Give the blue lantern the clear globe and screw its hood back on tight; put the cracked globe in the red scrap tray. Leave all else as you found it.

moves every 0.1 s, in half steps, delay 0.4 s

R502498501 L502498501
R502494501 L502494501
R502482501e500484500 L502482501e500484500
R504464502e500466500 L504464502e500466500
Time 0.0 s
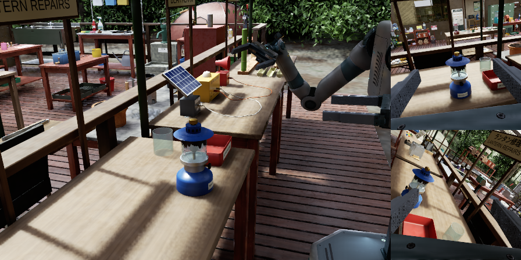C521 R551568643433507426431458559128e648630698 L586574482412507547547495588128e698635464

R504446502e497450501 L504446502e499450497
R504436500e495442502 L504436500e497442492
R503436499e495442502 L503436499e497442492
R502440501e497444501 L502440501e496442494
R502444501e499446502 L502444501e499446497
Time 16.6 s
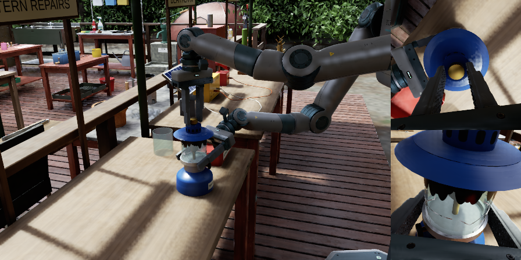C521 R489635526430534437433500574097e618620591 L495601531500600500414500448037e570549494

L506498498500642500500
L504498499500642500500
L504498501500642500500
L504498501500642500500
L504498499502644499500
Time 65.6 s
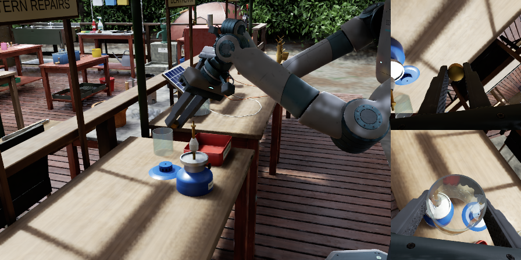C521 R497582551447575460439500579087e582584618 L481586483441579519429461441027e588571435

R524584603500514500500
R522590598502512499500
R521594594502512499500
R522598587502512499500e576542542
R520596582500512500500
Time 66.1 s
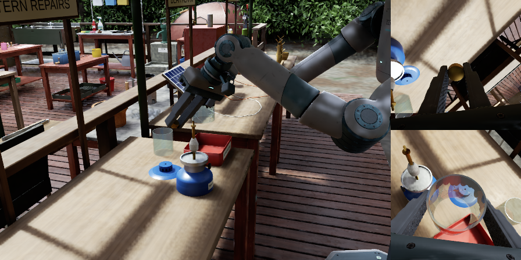C521 R502598574444575465447500585087e596596635 L481586483441579519429461441027e588571435

R518580568500510500500
R514558550500508500500
R510532528
hold
R503502503
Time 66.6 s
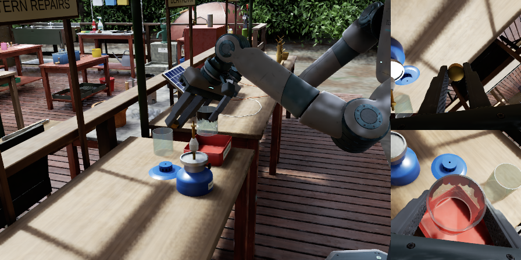C521 R506619593441575470455500589087e613605647 L481586483441579519429461441027e588571435

hold
hold
hold
hold
R502496499
R501496498
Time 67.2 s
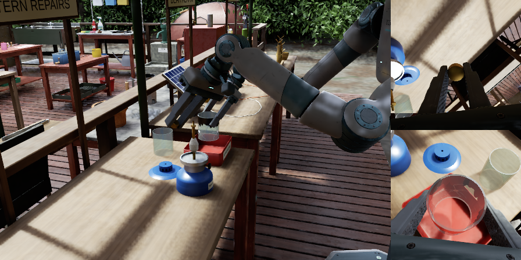C521 R507625598441575472457500590087e619607650 L481586483441579519429461441027e588571435

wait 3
R502514501
R502536501
R503562503
R505578503
R503576503
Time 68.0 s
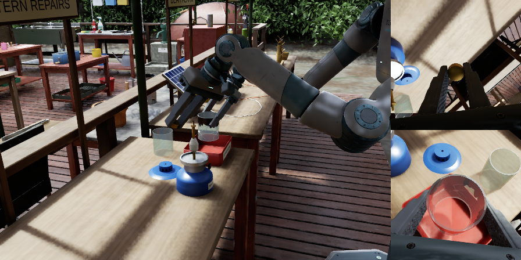C521 R507625598441575472457500590087e619607649 L481586483441579519429461441027e588571435

R502564501
R502546501
R504532501
R504518501
hold
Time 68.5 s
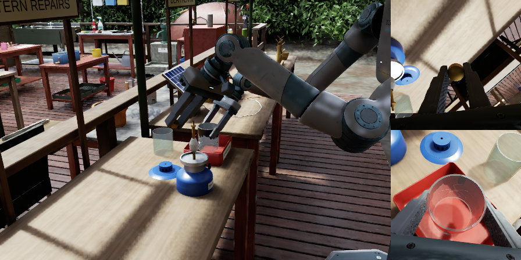C521 R507639599441575472457500590087e623611648 L481586483441579519429461441027e588571435

hold
hold
R502500499500500500515
hold
hold
hold
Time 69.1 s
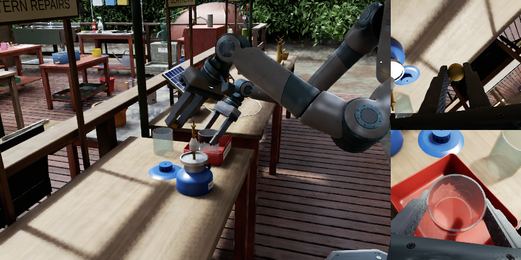C521 R507645599440575472457500590087e625612648 L481586483441579519429461441027e588571435

R502494499500500500504
R507476502
R512452507500500500509
R508420514500502500500e485484512
R493400521499506502506
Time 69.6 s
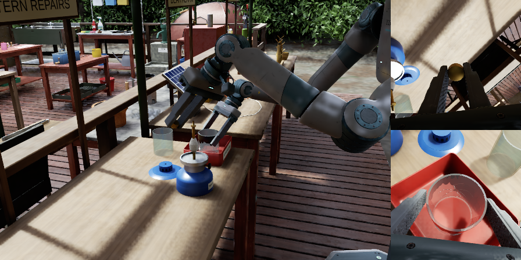C521 R507645599441575472457500590102e625612647 L481586483441579519429461441027e588571435

R455406527499510502500
R416426533499516504504
R387458535499520504500
R375488536499520504500
R376516533499520504500
